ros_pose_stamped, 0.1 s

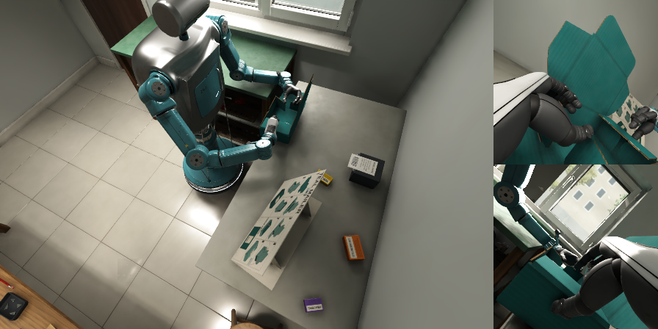R 479 18 868, -6 61 -79, -7 78 62, 43, tips 18 7 125, 15 86 125, 6 44 74. L 485 216 852, 2 -100 -5, -97 -1 -25, 34, tips 18 -25 124, 21 -74 125, 6 -74 125. Base. Camera 744 -709 1805, -27 44 -86, 90 44 -6
right_pose: {position: {x: 0.4785, y: 0.0175, z: 0.8677}, orientation: {x: 0.044, y: -0.945, z: -0.325, w: 0.016}}
right_gripper: {position: 0.0428}
right_thumb: {thumb_x: 0.0183, thumb_y: 0.0072, thumb_z: 0.1248}
right_index: {index_x: 0.0151, index_y: 0.0864, index_z: 0.1251}
right_middle: {middle_x: 0.0065, middle_y: 0.0435, middle_z: 0.0739}
left_pose: {position: {x: 0.4854, y: 0.2158, z: 0.8524}, orientation: {x: 0.451, y: -0.568, z: 0.549, w: 0.415}}
left_gripper: {position: 0.0342}
left_thumb: {thumb_x: 0.0178, thumb_y: -0.0246, thumb_z: 0.1240}
left_index: {index_x: 0.0208, index_y: -0.0737, index_z: 0.1250}
left_middle: {middle_x: 0.0057, middle_y: -0.0739, middle_z: 0.1249}
base: {forward: 0.0000, left: 0.0000, turn_left: 0.000}

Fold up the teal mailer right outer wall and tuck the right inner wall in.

right_pose: {position: {x: 0.4789, y: 0.0189, z: 0.8658}, orientation: {x: 0.042, y: -0.949, z: -0.313, w: 0.014}}
right_gripper: {position: 0.0415}
right_thumb: {thumb_x: 0.0173, thumb_y: 0.0083, thumb_z: 0.1248}
right_index: {index_x: 0.0151, index_y: 0.0850, index_z: 0.1251}
right_middle: {middle_x: 0.0065, middle_y: 0.0437, middle_z: 0.0737}
left_pose: {position: {x: 0.4853, y: 0.2161, z: 0.8484}, orientation: {x: 0.455, y: -0.565, z: 0.546, w: 0.419}}
left_gripper: {position: 0.0374}
left_thumb: {thumb_x: 0.0155, thumb_y: -0.0217, thumb_z: 0.1240}
left_index: {index_x: 0.0208, index_y: -0.0733, index_z: 0.1250}
left_middle: {middle_x: 0.0045, middle_y: -0.0736, middle_z: 0.1248}
base: {forward: 0.0001, left: 0.0000, turn_left: 0.000}
